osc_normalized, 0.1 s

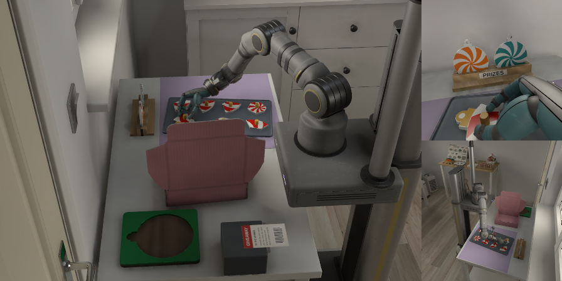R 442 -325 24, 36 68 -64, 88 -47 0, 13, tips 12 21 104, 13 58 106, 6 36 62. Base. Camera 441 1237 1200, -4 -77 -64, -100 6 -1

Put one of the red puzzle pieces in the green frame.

[0.000, 0.000, 0.000, 0.000, 0.000, 0.000, 0.83, 0.000, 0.013, 0.000, 0.000, -0.018, 0.000, 0.000, 0.000, 0.000, 0.000, 0.000, 0.000]
